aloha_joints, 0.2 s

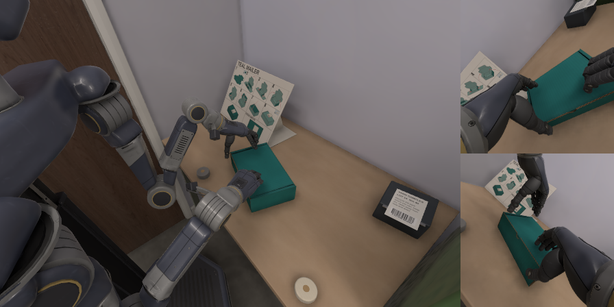R joints -37 4 8 112 20 -59 -13, 411 76 91, 19 36 -91, 68 63 38, 54, tips 15 10 124, 21 83 125, 4 75 125, -13 84 122, -27 86 109. L joints -39 19 45 126 -11 -98 -10, 442 213 135, 7 1 -100, -99 -9 -7, 96, tips 15 11 123, 21 -100 126, 4 -104 125, -13 -105 122, -28 -103 103. Torso joints 547. Base. Camera 330 -366 649, 9 74 -66, 97 -22 -12
[-0.676, 0.339, 0.787, 2.194, -0.187, -1.705, -0.179, 1.00, 0.015, 0.011, 0.123, 0.021, -0.100, 0.126, 0.004, -0.104, 0.125, -0.013, -0.105, 0.122, -0.028, -0.103, 0.103, -0.651, 0.063, 0.132, 1.959, 0.352, -1.031, -0.232, 0.56, 0.015, 0.010, 0.124, 0.021, 0.083, 0.125, 0.004, 0.075, 0.125, -0.013, 0.084, 0.122, -0.027, 0.086, 0.109, 0.547, 0.000, 0.000, 0.000]

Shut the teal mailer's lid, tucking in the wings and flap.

[-0.677, 0.338, 0.786, 2.195, -0.187, -1.705, -0.178, 1.00, 0.015, 0.011, 0.123, 0.021, -0.103, 0.125, 0.004, -0.104, 0.125, -0.013, -0.105, 0.122, -0.028, -0.103, 0.103, -0.647, 0.108, 0.131, 1.995, 0.334, -1.117, -0.203, 0.58, 0.015, 0.011, 0.124, 0.021, 0.083, 0.125, 0.004, 0.080, 0.125, -0.012, 0.084, 0.122, -0.027, 0.086, 0.110, 0.547, 0.000, 0.000, 0.000]
